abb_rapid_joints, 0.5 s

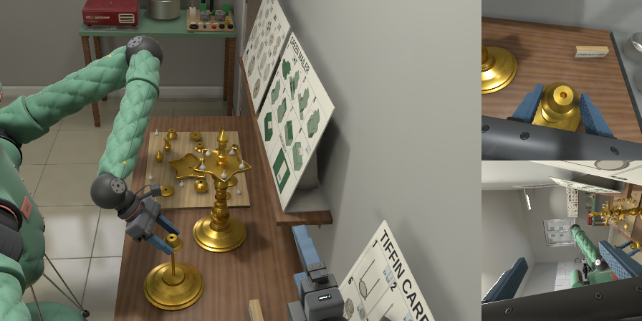R joints 128 79 -98 63 0 98 -160, 625 -750 533, 15 99 7, 17 4 -99, 110. L joints 118 -1 -95 120 66 -77 -78, 509 -322 180, 64 -32 -70, -45 -89 0, 56. Torso joints 464. Camera 338 -1176 1087, 31 74 -59, 94 -34 5
T_ROB_R: MoveAbsJ [127.9,79.3,-98.0,62.7,0.2,97.5,-159.8], vmax, fine, tool0;
T_ROB_R: g_MoveTo 110.0;
T_ROB_L: MoveAbsJ [118.4,-0.6,-94.6,120.1,65.5,-77.0,-77.5], vmax, fine, tool0;
T_ROB_L: g_MoveTo 55.9;
Set_torso [464.2];

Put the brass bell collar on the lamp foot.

T_ROB_R: MoveAbsJ [127.8,79.3,-98.1,62.7,0.2,97.5,-159.8], vmax, fine, tool0;
T_ROB_L: MoveAbsJ [114.7,-2.6,-99.6,121.3,59.0,-76.5,-73.0], vmax, fine, tool0;
T_ROB_L: g_MoveTo 46.0;
